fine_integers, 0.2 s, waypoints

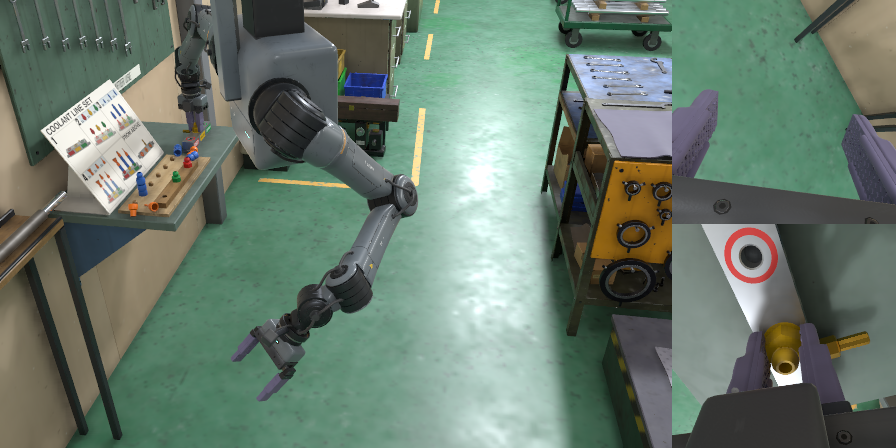R 76 -861 850, 0 0 -100, 78 -62 0, 25. L 196 379 818, 66 -7 -74, 26 -91 32, 94. Base. Camera 367 1333 1791, -30 -79 -53, -93 36 -1
7593,-86054,84996,28243,13683,55,2531,19593,37871,81766,27009,5364,10091,9400,0,0,0

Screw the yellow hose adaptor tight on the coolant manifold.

7565,-86041,85005,30619,6845,42,2231,19580,37880,81768,27010,5364,10090,9400,0,2,2
